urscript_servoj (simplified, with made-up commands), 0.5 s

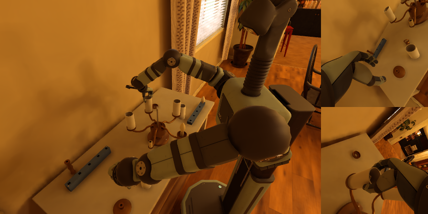R joints 119 6 -1 74 58 -49 71, 500 -403 999, -3 2 -100, -50 -86 0, 46, tips 12 10 105, 20 68 105, 5 69 105, -8 36 47. L joints 151 28 1 104 -7 -26 -58, 524 240 1090, -1 1 -100, -71 71 2, 42, tips 13 -12 104, 20 -66 106, 5 -67 106, -8 -34 55. Torso joints 793. Base. Camera 380 552 1642, 3 -80 -60, -100 -2 -2
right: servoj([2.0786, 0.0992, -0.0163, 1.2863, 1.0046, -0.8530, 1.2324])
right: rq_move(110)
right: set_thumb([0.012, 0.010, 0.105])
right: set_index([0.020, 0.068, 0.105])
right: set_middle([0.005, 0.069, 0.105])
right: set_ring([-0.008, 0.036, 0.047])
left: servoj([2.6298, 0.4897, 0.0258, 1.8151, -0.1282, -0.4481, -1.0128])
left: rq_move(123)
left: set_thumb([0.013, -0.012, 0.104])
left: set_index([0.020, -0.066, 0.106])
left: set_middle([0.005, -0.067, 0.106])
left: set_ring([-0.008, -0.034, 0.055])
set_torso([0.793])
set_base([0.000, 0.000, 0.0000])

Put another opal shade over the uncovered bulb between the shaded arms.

right: servoj([2.0692, 0.0996, -0.0104, 1.2847, 1.0034, -0.8477, 1.2397])
right: rq_move(157)
right: set_thumb([0.013, 0.024, 0.103])
right: set_index([0.019, 0.062, 0.105])
right: set_middle([0.005, 0.060, 0.103])
left: servoj([2.6284, 0.4891, 0.0266, 1.8137, -0.1282, -0.4484, -1.0121])
left: rq_move(122)
left: set_ring([-0.008, -0.034, 0.056])
set_base([0.000, 0.000, 0.0002])
